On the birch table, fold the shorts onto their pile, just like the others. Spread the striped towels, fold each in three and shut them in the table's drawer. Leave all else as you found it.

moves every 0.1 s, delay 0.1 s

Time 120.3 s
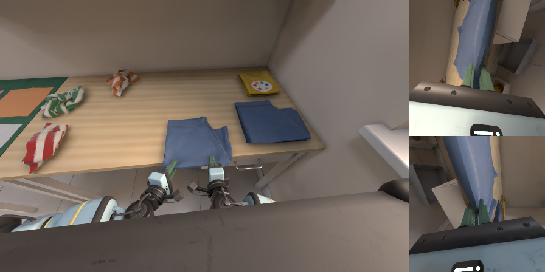C554 R509629314490537593496407536010e590617252 L472628310525535590504593462013e384594245 E494554

L500500500500500500494
L500500500
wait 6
R501499500 L500498500
R501496499 L500495500
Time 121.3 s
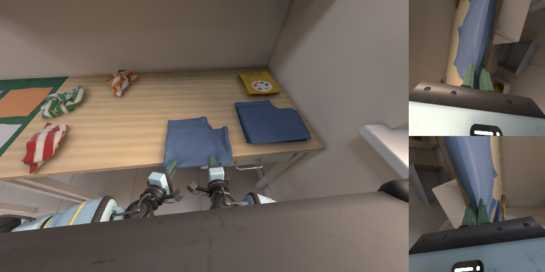C554 R509629314490537592496407537008e590617252 L472628310526536590504593462013e384594245 E494554

R501492499 L499491499
R500488499 L499488499e498495504
R500485500 L499486500e498494506
R500483502 L500484502
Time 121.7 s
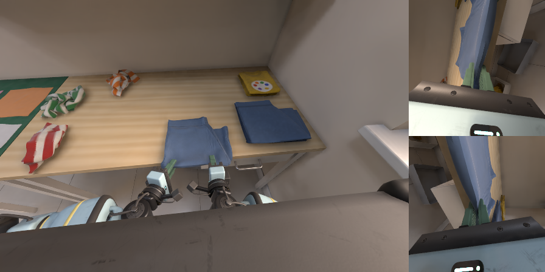C554 R509626314490538592496407537008e590617252 L472624310526536590504593462013e383592246 E494554

R500481505 L499481505
R500478507499500499500e494496513 L498479508499500500500
R499476510 L499476511
R499474513499500500500 L498475513499500500500
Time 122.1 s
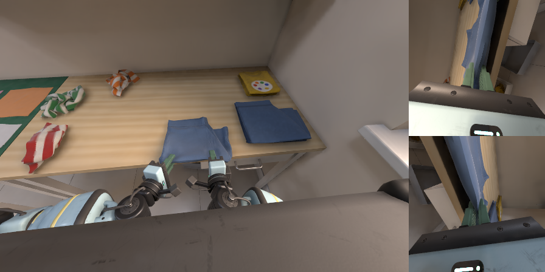C554 R509618316490538592496408538008e588616255 L471616312526536590504592462013e382589249 E494554

R499473514 L498474514
R499473515499500500500 L498473515499500500500
R499473515 L498473515e499483516
R499473515499500500500 L498474516499499500500
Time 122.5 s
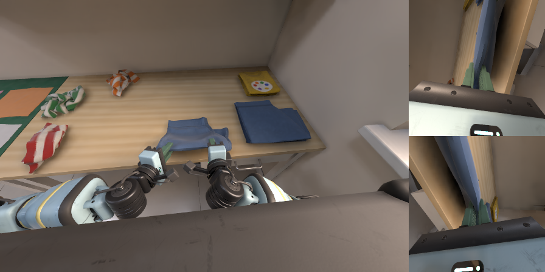C554 R508606322491540591496408540008e583614262 L471604318526538589504592460012e381584254 E494554

R499473515 L498474516
R498473516499500500500e488489521 L498473517499500500500
R498472518e488487523 L498472518
R499471519 L498472519499500500500
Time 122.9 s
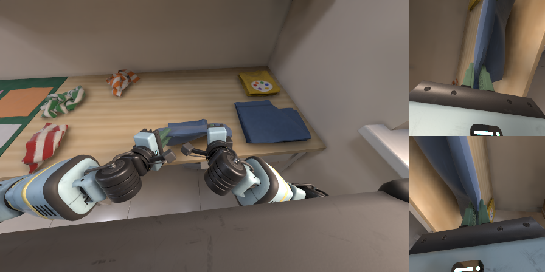C554 R508594329491542590496409541008e578611271 L470593325526539588504591459012e381576261 E494554

R499472519499500500500 L498472520
R498472519 L498472520499500500500
R498472519 L498473519
R498473519500500500500 L498473519
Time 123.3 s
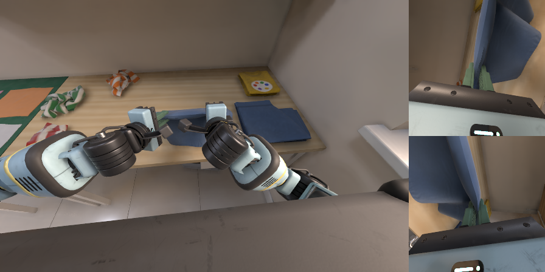C554 R507580339491543590496410543008e571603282 L469579335526541588504590457012e382567268 E494554

R499473518 L498474519e502481510
R499473518 L498474519
R498473518501500500500 L498474519501500500500
R498474518502500500500 L498475519
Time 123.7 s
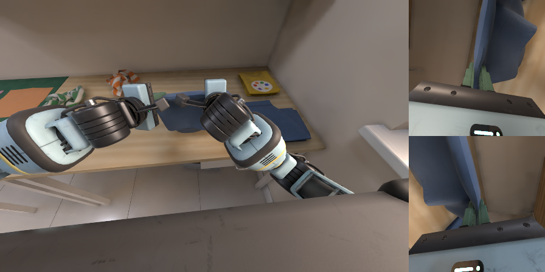C554 R506570347491543590496410543008e567598288 L468569342526541588504590457012e383561271 E494554

R498474518 L497475519502500500500
R498476517502500500500 L498475518
R499480514 L498479514
R500485511 L499486510501500501500
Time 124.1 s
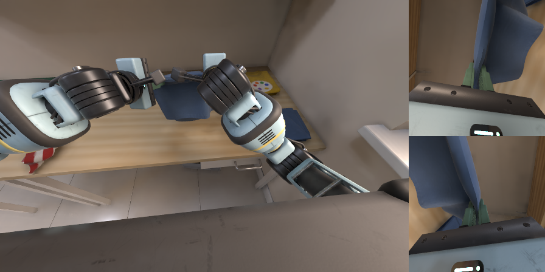C554 R505559355491541591496409541008e563590295 L467558351526539588504591459012e384555274 E494554

R500491506 L499492506
hold
hold
hold
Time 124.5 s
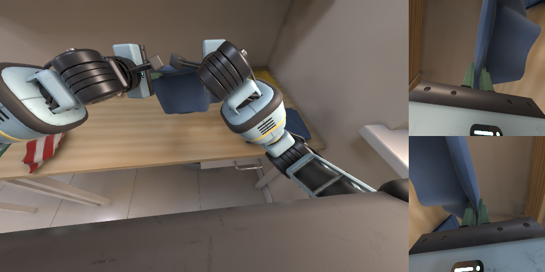C554 R505555358491541591496409541008e562587297 L467554354526539589504591459012e385553276 E494554

hold
hold
hold
hold
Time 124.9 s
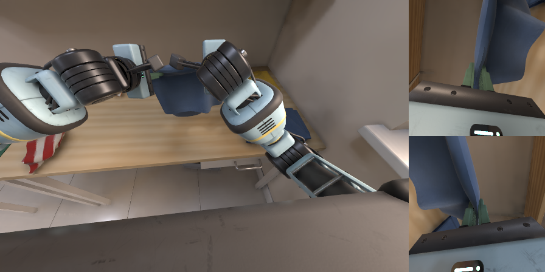C554 R505555358491541591496409541008e562587297 L467554354526539589504591459012e385553276 E494554

hold
hold
hold
hold
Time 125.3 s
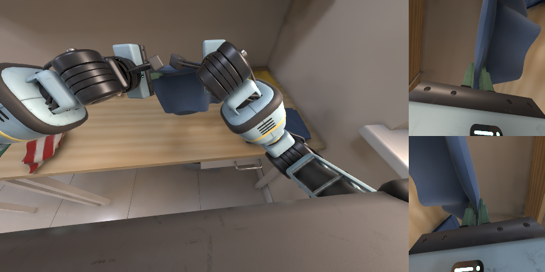C554 R505555358491541591496409541008e562587297 L467554354526539589504591459012e385553276 E494554

hold
hold
hold
hold
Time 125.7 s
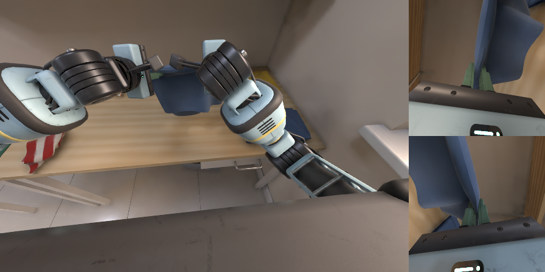C554 R505555358491541591496409541008e562587297 L467554354526539589504591459012e385553276 E494554

hold
hold
hold
hold
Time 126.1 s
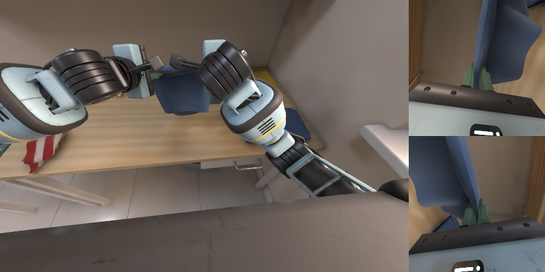C554 R505555358491541591496409541008e562587297 L467554354526539589504591459012e385553276 E494554

hold
hold
hold
hold
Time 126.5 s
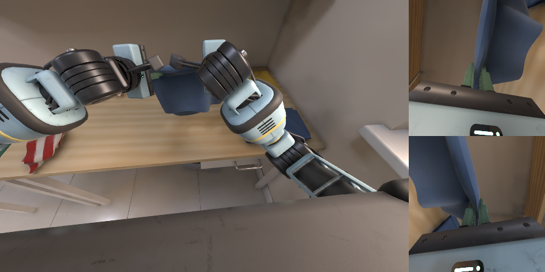C554 R505555358491541591496409541008e562587297 L467554354526539589504591459012e385553276 E494554

hold
hold
hold
hold
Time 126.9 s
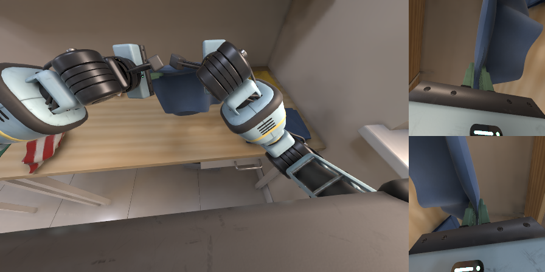C554 R505555358491541591496409541008e562587297 L467554354526539589504591459012e385553276 E494554

hold
hold
hold
hold
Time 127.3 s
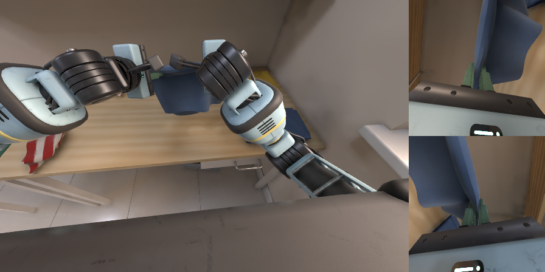C554 R505555358491541591496409541008e562587297 L467554354526539589504591459012e385553276 E494554

hold
Re497504498
Re489510492
Re482514488
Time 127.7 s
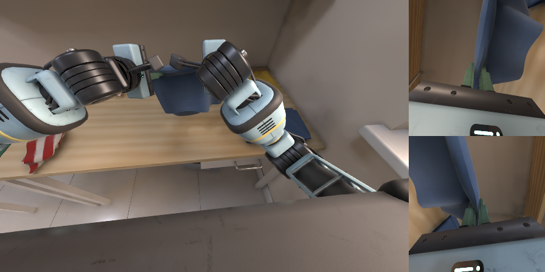C554 R505555358491541591496409541008e561588296 L467554354526539589504591459012e385553276 E494554

R500499500501500500500e481514487
Re487509491
hold
hold
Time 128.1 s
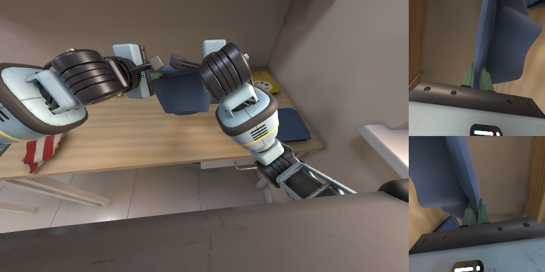C554 R505555358491540591496409540008e554593291 L467554354526539589504591459012e385553276 E494554

hold
hold
B502500495
B505498483
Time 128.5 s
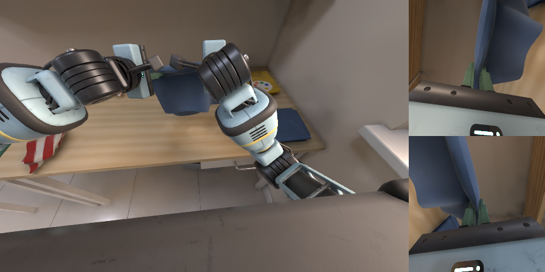C554 R505555358491540591496409540008e554593291 L467554354526539589504591459012e385553276 E494554

B510496467
B515494453
B518492442
B520491435
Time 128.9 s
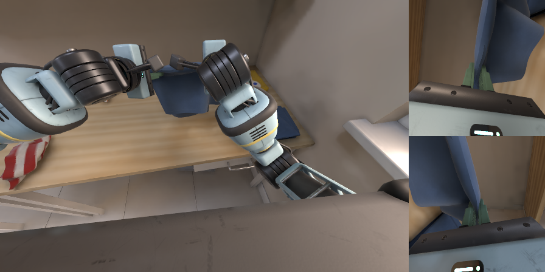C554 R505555358491540591496408540008e554593292 L467554354526539589504591459012e385553276 E494554

B521490432
B520491433
B518492439
B515493450
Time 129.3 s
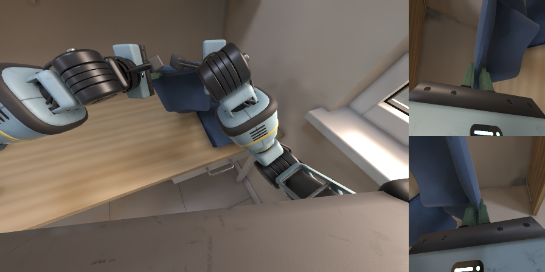C554 R505555358491540591496409540008e554593291 L467554354526539589504591459012e385553275 E494554

B511495463
R500499498 B506497479
hold
hold
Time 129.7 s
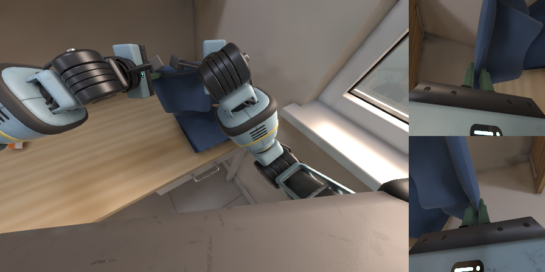C554 R505555358491540591496409540008e554593291 L467554354525539589504591459012e385553275 E494554

hold
L500500500
hold
hold
